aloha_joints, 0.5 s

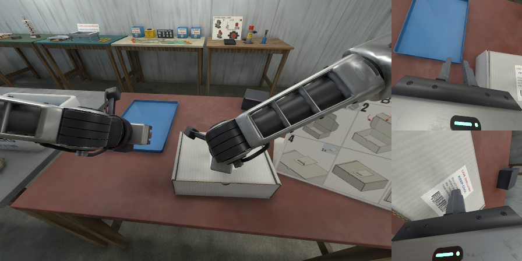R joints 111 15 -120 124 -120 78 36, 414 -61 98, 59 -11 -80, 79 -15 60, 0. L joints 114 55 -124 139 -138 68 94, 431 186 137, 69 -3 -72, -6 -100 -2, 26. Torso joints 363. Base. Head 3 42. Camera 122 5 443, 74 4 -67, 6 -100 0
[1.988, 0.960, -2.156, 2.431, -2.411, 1.195, 1.638, 0.24, 1.939, 0.267, -2.097, 2.170, -2.087, 1.358, 0.629, 0.00, 0.363, 0.000, 0.000, 0.000, 0.059, 0.738]

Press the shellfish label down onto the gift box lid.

[1.993, 0.961, -2.153, 2.431, -2.402, 1.195, 1.633, 0.24, 1.992, 0.261, -2.059, 2.263, -2.020, 1.398, 0.687, 0.00, 0.361, 0.000, 0.000, 0.000, 0.059, 0.737]
